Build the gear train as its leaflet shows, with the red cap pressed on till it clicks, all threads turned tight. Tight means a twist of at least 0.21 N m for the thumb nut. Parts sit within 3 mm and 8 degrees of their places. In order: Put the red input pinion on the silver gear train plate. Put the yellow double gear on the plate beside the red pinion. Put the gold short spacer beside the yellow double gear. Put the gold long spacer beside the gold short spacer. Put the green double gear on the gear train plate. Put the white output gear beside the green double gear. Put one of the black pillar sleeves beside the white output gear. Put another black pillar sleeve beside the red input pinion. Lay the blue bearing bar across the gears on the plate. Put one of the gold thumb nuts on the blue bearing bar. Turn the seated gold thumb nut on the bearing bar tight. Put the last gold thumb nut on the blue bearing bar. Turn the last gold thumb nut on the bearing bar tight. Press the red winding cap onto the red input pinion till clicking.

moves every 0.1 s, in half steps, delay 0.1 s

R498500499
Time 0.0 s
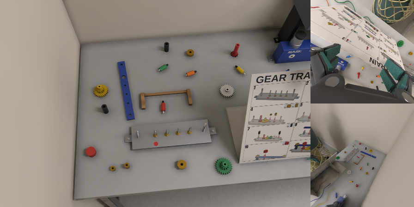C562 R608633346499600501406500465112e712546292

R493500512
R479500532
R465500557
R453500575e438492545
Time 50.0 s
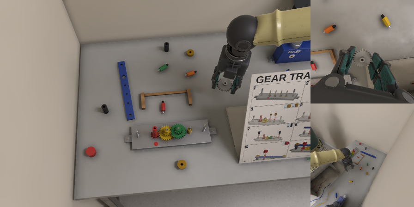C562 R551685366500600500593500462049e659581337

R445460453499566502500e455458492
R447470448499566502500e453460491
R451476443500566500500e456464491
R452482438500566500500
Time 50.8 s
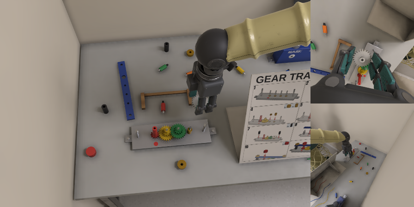C562 R529674342499600500518500402049e637563332

R479544453500522500500
R490540471499508502500
R496530489
R500516497
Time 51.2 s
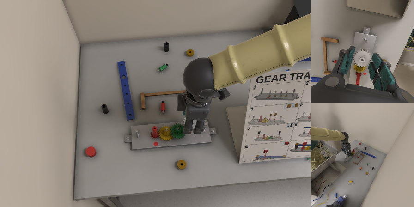C562 R524682331499600500498500400049e628563332

hold
R500500500
hold
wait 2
R500500500
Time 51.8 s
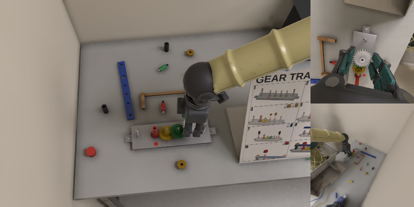C562 R523685330498600500499500400049e627564332

R500504500
R500508500
R500510500
R500510500
R500510500
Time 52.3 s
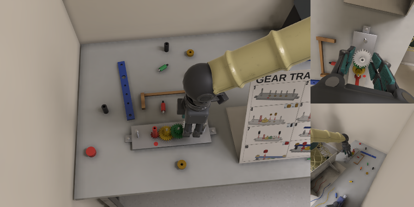C562 R524686331498600500499500400049e626565332

R500510500e501512506
R498512499
R500512500
R500510500
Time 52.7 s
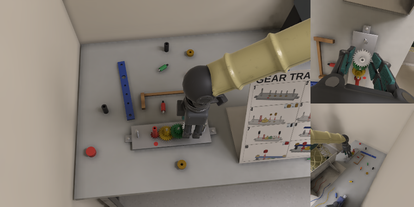C562 R523689330498600500499500400049e626567333

R500508500
R500510500
R500510500
R500512500
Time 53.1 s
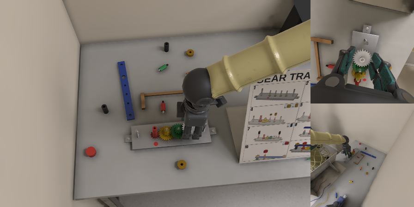C562 R524691331498600500499500400049e625568334

R500508500
R500504500
hold
hold
R500500500
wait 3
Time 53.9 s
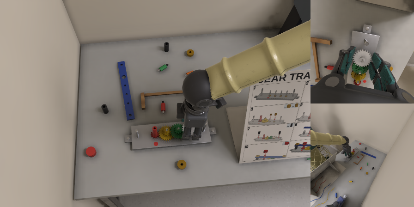C562 R524692331498600500499500400049e625568334

R500500500500500500511
hold
hold
hold
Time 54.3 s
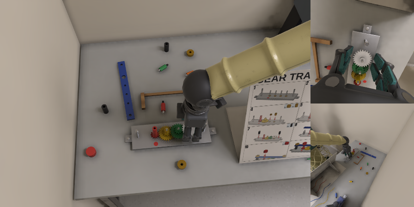C562 R524693331498600500499500400060e625568334

R498490499
R498470499
R498454512
R492456542500500497500e511496499
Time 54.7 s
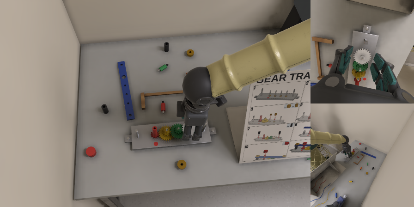C562 R523688331498600500499500400060e625566333

R487470571499498494471e501514506
R484488590499496492500e485524509
R484496597499496492500e474528510
R484498597500496490500e465530508
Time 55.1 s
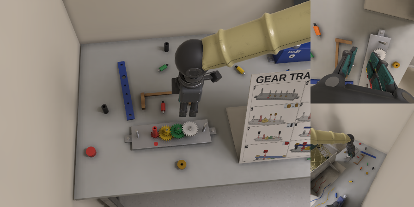C562 R521683347503600499501499400032e625568334

R484500597502496488500e457530506
R481502597502494488500e451532504
R483500599504494488500e446534503
R483500599504494488500e442538502
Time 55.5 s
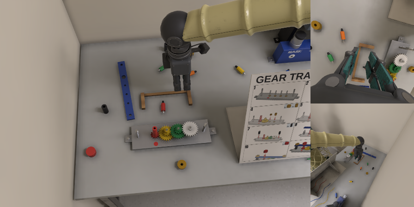C562 R517683369511599499504498400031e617575335

R483500599502494488500e437540498
R483502599503496490500e433546498
R481502597504496488500e428554494
R481502597505496491500e425560491
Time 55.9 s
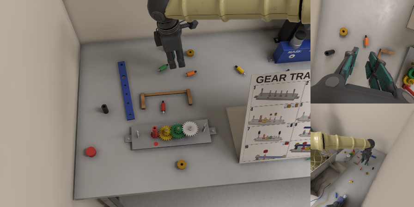C562 R513683391519598500507498400031e603585336

R482504596503496493500e423566484
R484506587e420570482
R486512568504498498500e431568483
R491518547
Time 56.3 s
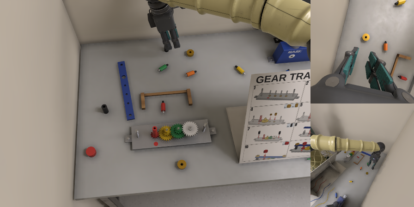C562 R510684411524597500509498400031e586600333

R494520526
R497510510
hold
R500498500
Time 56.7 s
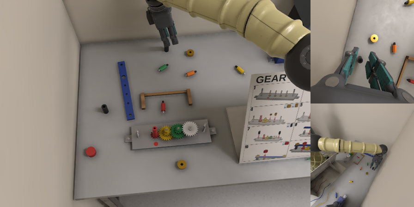C562 R509687416524597501510499400031e578609330

hold
hold
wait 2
R500512500
R499526502
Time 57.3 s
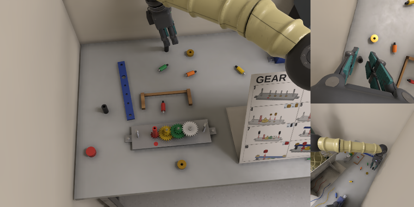C562 R509687416524597502510500401031e579609330

R499536502
R500536500
R501528498
R500518500
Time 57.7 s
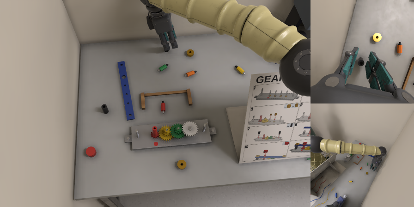C562 R509693416524597502510500400031e577614330

R498510499
hold
hold
hold
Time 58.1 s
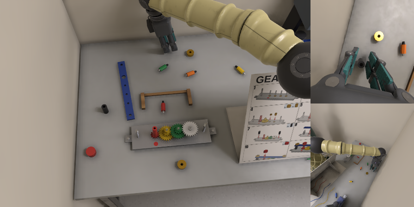C562 R509696416524597502510500400031e577615330

R500498500500500500477
hold
hold
hold
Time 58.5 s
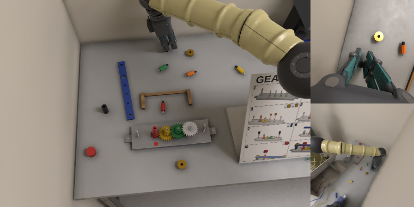C562 R509696416524597502510500400017e577615330

hold
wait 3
R502480494
R504460485
R513456464
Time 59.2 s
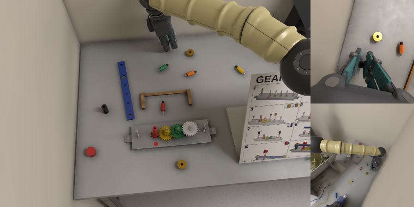C562 R509694415524597503510500401016e578613330

R522466441e577420526
R527472424
R530474411
R532476403e573424507
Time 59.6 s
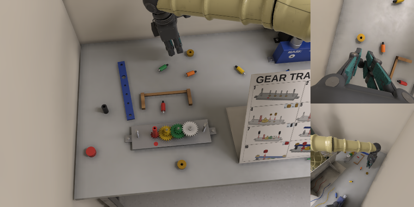C562 R514687402524597504510501401016e592596335

R533476401e567432502
R535478402e560440499
R533478404e555444495
R532476403e547446492
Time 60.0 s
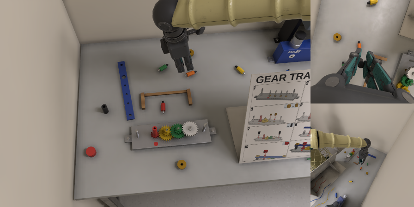C562 R521682380523597504510501401016e608579335

R530476401e544450489
R531478400e543454488
R533478401e538456487
R532478403e534456486
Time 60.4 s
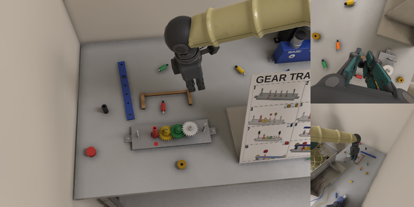C562 R527678361523597503510501401016e618567333

R532478403e532460485
R530484408e527466486
R525492420e520474488
R518504443e508488493
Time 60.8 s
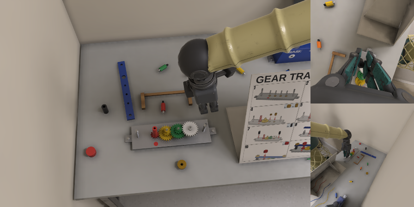C562 R536673338523597503510501401016e626558329

R509518469
R502518488
hold
hold
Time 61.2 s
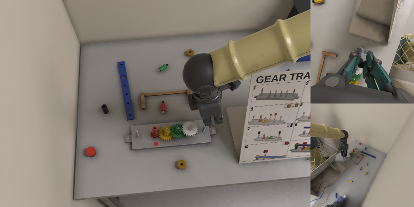C562 R537676332524597502510500401016e626557328

hold
R500500500
hold
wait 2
R500502500
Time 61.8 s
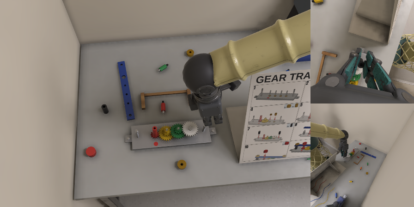C562 R537676332524597502510500401016e626557328

R500506500
R500510500
R500510500
R500510500
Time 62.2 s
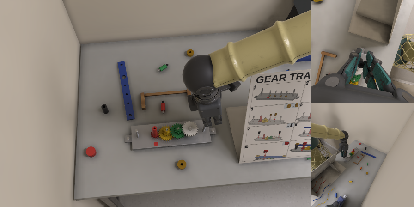C562 R537678332524597502510500400016e626557329

R500510500
R500512500
R500512500
R500512500
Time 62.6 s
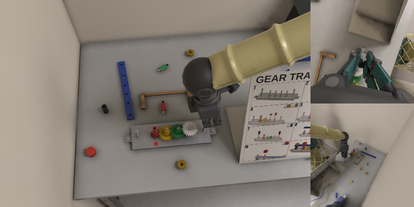C562 R538680332524597502510500401016e625558329

R500510500
R500510500
R498510499e498512506
R498510499
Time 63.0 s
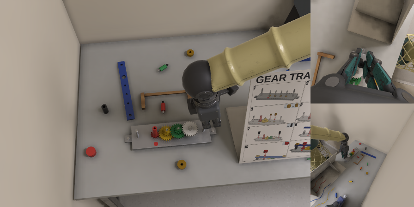C562 R538682332524597502510500401016e624559330

R500514500
R500514500
R500510500
R500510500
